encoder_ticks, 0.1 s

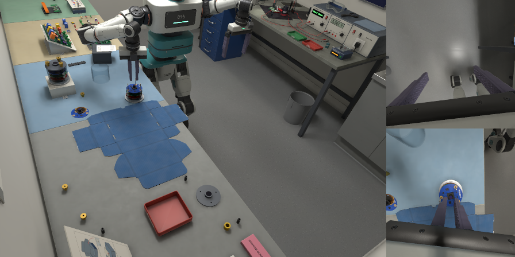R joints 66 74 -45 113 -88 112 52, 380 -388 131, 0 0 -100, 28 96 0, 19. L joints 122 29 -104 82 -63 97 -129, 490 155 235, 0 0 -100, 0 -100 0, 128. Torso joints 297. Base. Camera 1548 -826 948, -59 44 -68, 50 86 11
2801,2893,1531,3330,1051,3326,2643,19,3440,2378,870,2976,1335,3152,580,128,297,0,0,2048

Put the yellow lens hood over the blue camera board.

2801,2891,1530,3327,1050,3327,2642,19,3439,2377,870,2973,1334,3152,578,128,297,4,0,2048
